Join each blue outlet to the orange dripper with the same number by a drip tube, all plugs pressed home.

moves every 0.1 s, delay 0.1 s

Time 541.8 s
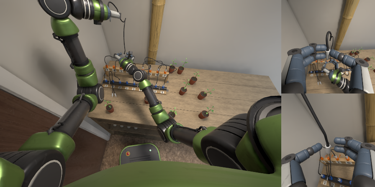C560 R471624405478516596591539515027t500477629i512522631m488521631e538649280 L466558390519545587597505476005t500511628i512489630m488488630e440612317

R505496478
R507495470501499499500
R509496462502497495500
R510499456503495490500
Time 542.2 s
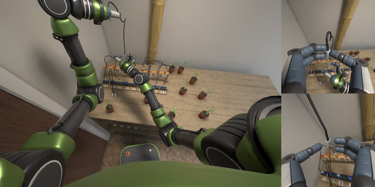C560 R473623397477515596591539515027t500477629i512522631m488521631e540651276 L466558390519545587597505476005t500511628i512489630m488488630e440612316

R511505453504493487500
R512513451504491485500
R512528452504491484500
R511543455505491483500
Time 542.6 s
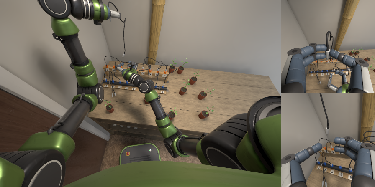C560 R476626381471516594594523525027t500477629i512522631m488521631e546654264 L466558390519545587597505476005t500511628i512489630m488488630e440612317

R510564460505491484500
R509574466504491485500
R506558477503494489500
hold
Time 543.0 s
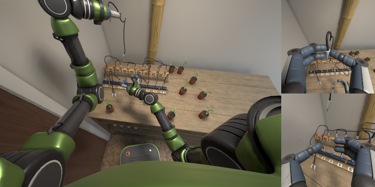C560 R479648367464517592593503536027t500477629i512522631m488521631e554655248 L466558390519545587597505476005t500511628i512489630m488488630e440612317

R501508497
hold
hold
L499499499
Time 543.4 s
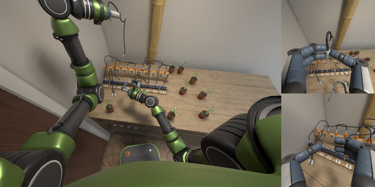C560 R480652366463517592593500537027t500477629i512522631m488521631e556655245 L466558390519546587597505476005t500511628i512489630m488488630e440612317

L497499501
L493499504
L489499507500500501500
L485499510
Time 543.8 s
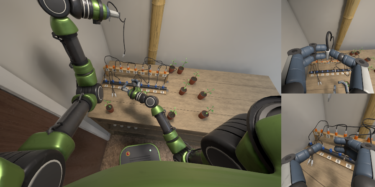C560 R480652366464517592593500537027t500477629i512522631m488521631e556655245 L465558391519546587597505476005t500511628i512489630m488488630e439612317

L482499513
L480499515
L478499515
L477499515
